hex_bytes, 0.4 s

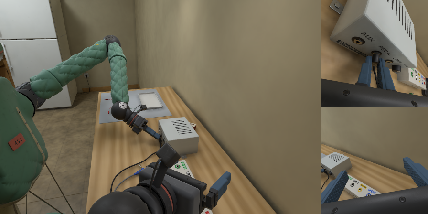R 78 295 314, 63 21 75, 77 -14 -62, 110. L -15 525 769, 82 52 -25, 18 -64 -74, 12. Camera 570, 0 44 90, 100 0 0

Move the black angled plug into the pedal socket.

8008027FE8008008000008297FD823800800800FFF
